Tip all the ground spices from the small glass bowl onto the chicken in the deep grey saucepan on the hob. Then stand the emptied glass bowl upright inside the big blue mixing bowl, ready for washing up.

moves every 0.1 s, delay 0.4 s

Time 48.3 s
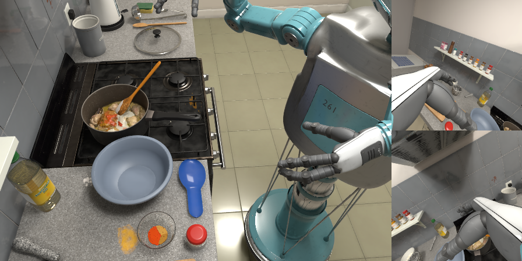C551 R486610451461538416411509546096t515488623i521606624m504606625e541652515 L547616337425544549555502583096t515512623i521394624m504394625e634642291

hold
Re497502497
Re493505493
Re490507490
Re488508488
Re488508488
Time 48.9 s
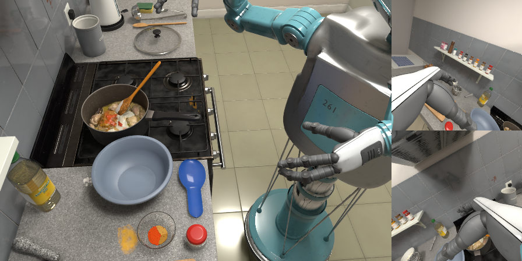C551 R486610451461538416411509546096t515488623i521606624m504606625e541652515 L547616337425544549555502583096t515512623i521394624m504394625e634642291

Re488507487
Rt500501500i500499500m500499500e488507486
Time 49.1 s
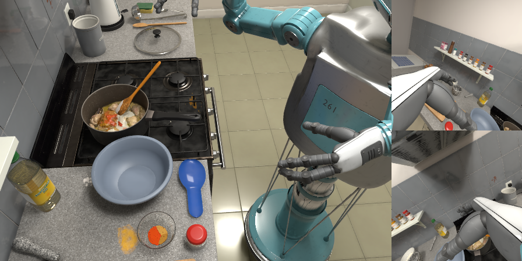C551 R486610451461538416411509545096t515488623i521606624m504606625e539653514 L547616337425544549555502583096t515512623i521394624m504394625e634642291

R491504497502499502500t500506501i500494501m500493500
R480510493505496504500t500511501i500488501m500488500
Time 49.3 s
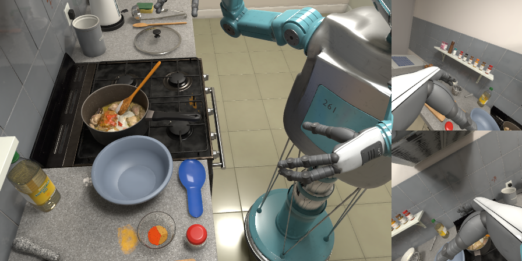C551 R486610451461538416411509545096t515488623i521606624m504606625e537655511 L547616337425544549555502583096t515512623i521394624m504394625e634642291

R469517487508494506500t500514501i500486501m500488500
R462523481510493508500t500513500i500488500m500488500
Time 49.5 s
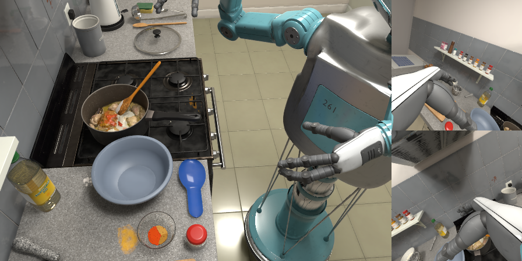C551 R486610451461538416411509545096t515488623i521606624m504606625e534657509 L547616337425544549555502583096t515512623i521394624m504394625e634642291

R462528476512492509500t500512500i500489500m500488500
R465531472512492509500t500512500i500489500m500488500
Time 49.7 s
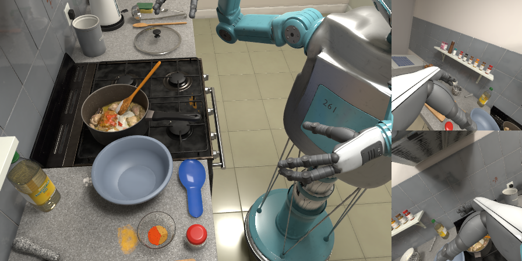C551 R484611450461539416411506544096t515492624i521601625m504602625e533658506 L548616337425544549555502583096t515512623i521394624m504394625e634642291

R471532468512492509500t500513500i500488500m500488500
R477534465511491510500t500512500i500488500m500488500
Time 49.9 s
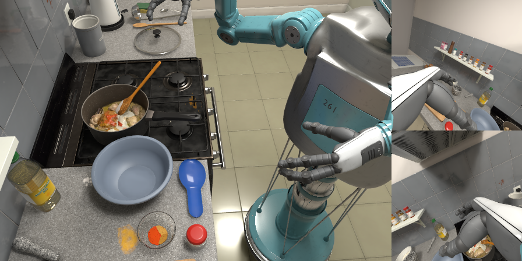C551 R476615447464543417408500540078t515500624i521592626m504594625e534660506 L548616337425544549555502583096t515512623i521394624m504394625e634642291

R484535462511491510500t500510500i500493500m500489500
R490536460512492509500t500502500i500494500m500495500
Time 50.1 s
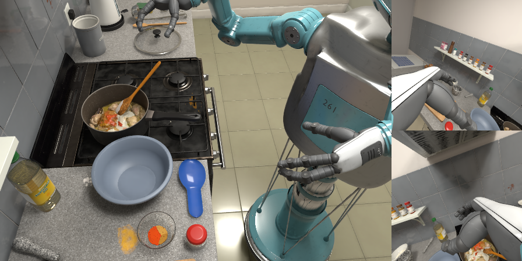C551 R469622441466548419406490534064t515507624i521586626m504587625e534661505 L547616337425544549555502583096t515512623i521394624m504394625e634642291

R496536459512492509500t500502500m500496500
R500535459511491510500m500499500
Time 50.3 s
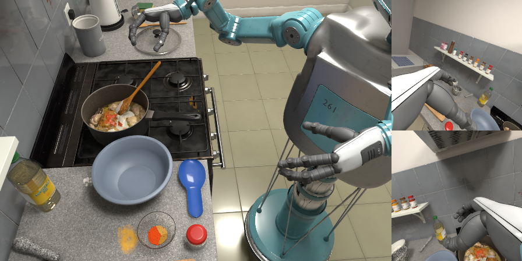C551 R463629434468553422405481527049t515515624i521578626m504580625e534662505 L547616337425544549555502583096t515512623i521394624m504394625e634642291

R505535458511491510500t501511498i500492498m500495499
R509535458512491509500t500502500i500499500m500499500
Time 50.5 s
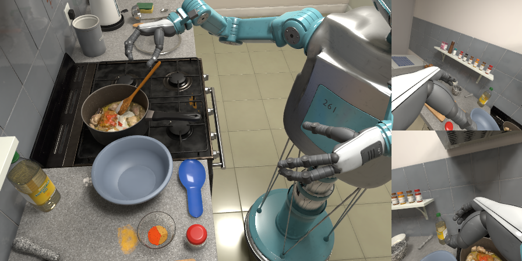C551 R460635428469556423405475520039t515520624i521574626m504574625e534662505 L547616337425544549555502583096t515512623i521394624m504394625e634642291

R512534458512491509500i500501500
R514533459511491509500
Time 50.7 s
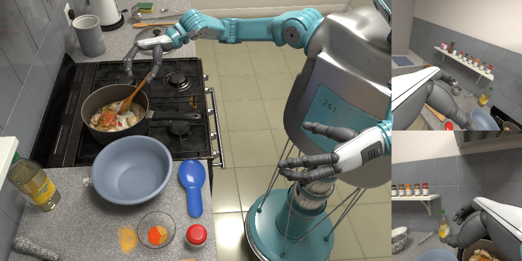C551 R459645418469562427407465510036t515521624i521571626m504571625e532661504 L547616337425544549555502583096t515512623i521394624m504394625e634642291

R516533460511491509500m500501500
R518533461512491509500
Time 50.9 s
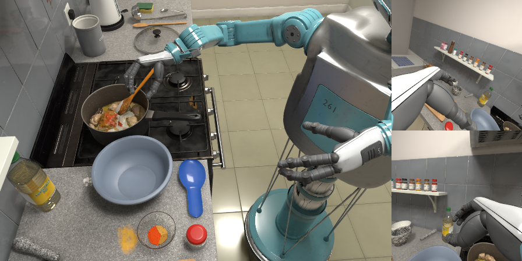C551 R461652409469566431409458501028t516525624i521567625m504569625e530662501 L547616337425544549555502583096t515512623i521394624m504394625e634642291

R519534461512491509500
R520534461511491509500
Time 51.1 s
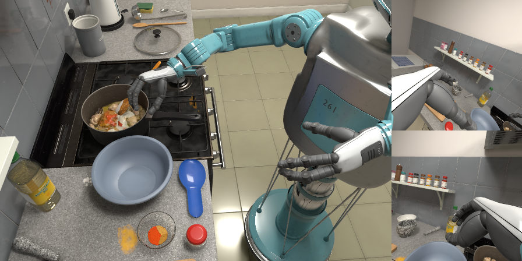C551 R463660400469569435412453491030t515524624i521569625m504570625e528664497 L547616337425544549555502583096t515512623i521394624m504394625e634642291

R521534462511491509500
R521534463512492509500e501515473
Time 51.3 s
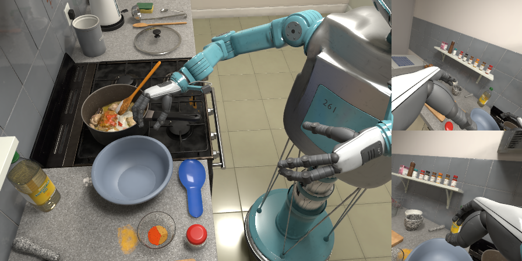C551 R466665394469572438416449484032t515523624i521570625m504570625e527669492 L547616337425544549555502583096t515512623i521394624m504394625e634642291

R521535464512492508500
R520536464512491508500
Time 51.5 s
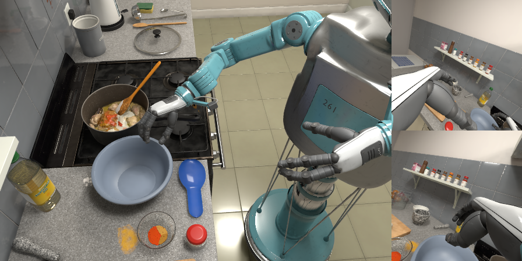C551 R471674384467576444422445471032t515523624i521570625m504570625e527673486 L547616337425544549555502583096t515512623i521394624m504394625e634642291

R517536467510492508500
R514535471508493507500
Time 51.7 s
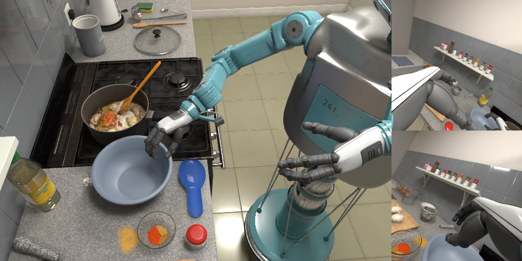C551 R476682376465578448428442461032t515523624i521570625m504570625e528677480 L547616337425544549555502583096t515512623i521394624m504394625e634642291

R509532478505496504500
R503526485
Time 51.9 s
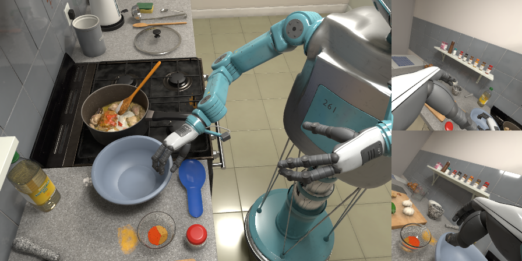C551 R480689368463580453434442452032t515523624i521570625m504570625e528680474 L547616337425544549555502583096t515512623i521394624m504394625e634642291

R501517492501499500500
hold
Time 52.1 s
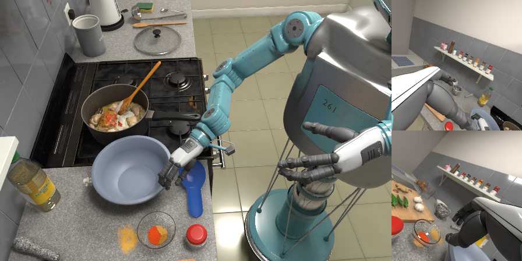C551 R483697361461581457441442444032t515523624i521570625m504570625e530683468 L547616337425544549555502583096t515512623i521394624m504394625e634642291

R499501500500500500500
hold
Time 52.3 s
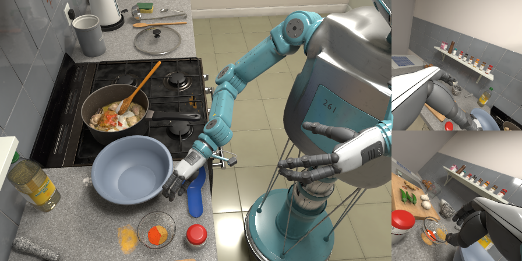C551 R485703357460582458443442441032t515523624i521570625m504570625e532686464 L547616337425544549555502583096t515512623i521394624m504394625e634642291

hold
R498507498
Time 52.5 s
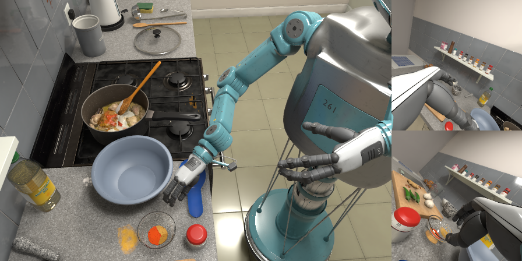C551 R485706356460582458444442441032t515523624i521570625m504570625e533687462 L547616337425544549555502583096t515512623i521394624m504394625e634642291

R494517495
R492525492
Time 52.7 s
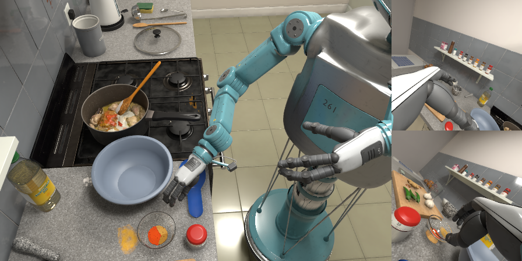C551 R485706356460582458444442441032t515523624i521570625m504570625e533687462 L547616337425544549555502583096t515512623i521394624m504394625e634642291

R491529491500501500500
R493528492
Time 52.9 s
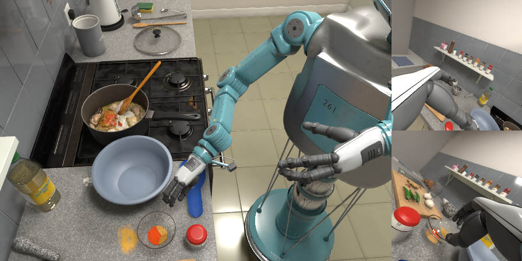C551 R485706356460582458444442441032t515523624i521570625m504570625e533687462 L547616337425544549555502583096t515512623i521394624m504394625e634642291

R494523493
R495517495
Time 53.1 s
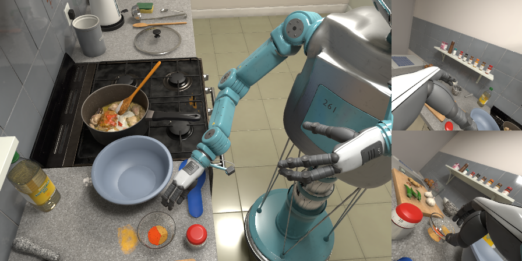C551 R483711354460582458444442441032t515523624i521570625m504570625e534688460 L547616337425544549555502583096t515512623i521394624m504394625e634642291

R496512497
R498507498
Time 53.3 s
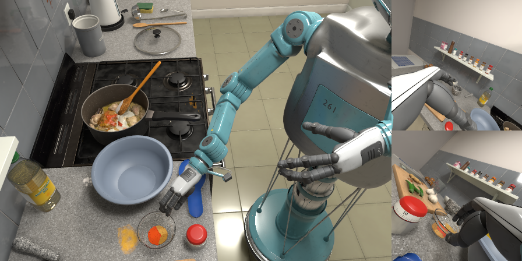C551 R481717352460582459443443441032t515523624i521570625m504570625e536690457 L547616337425544549555502583096t515512623i521394624m504394625e634642291

hold
hold
